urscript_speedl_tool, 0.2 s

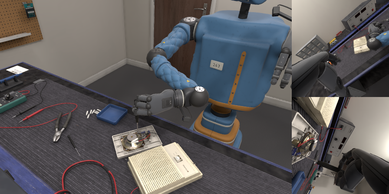R -39 405 566, -86 20 48, -51 -23 -83, 0, tips 18 34 108, 25 55 109, 6 45 63, -14 43 56. L 404 268 531, 0 100 0, 55 0 83, 96, tips 17 13 122, 29 -106 123, 6 -107 125, -18 -107 121. Camera 548, 0 55 83, 100 0 0

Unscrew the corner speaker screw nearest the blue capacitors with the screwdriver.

speedl(in_tool([0.000, 0.000, 0.000, 0.00, 0.00, 0.00]), a=5) # right
rq_move(255) # right
set_thumb([0.000, 0.000, 0.000]) # right
set_index([0.000, 0.000, 0.000]) # right
set_middle([0.000, 0.000, 0.000]) # right
set_ring([0.000, 0.000, 0.000]) # right
speedl(in_tool([0.002, 0.001, -0.001, 0.00, 0.00, 0.00]), a=5) # left
rq_move(0) # left
set_thumb([0.000, 0.000, 0.000]) # left
set_index([0.000, 0.000, 0.000]) # left
set_middle([0.000, 0.000, 0.000]) # left
set_ring([0.000, 0.000, 0.000]) # left
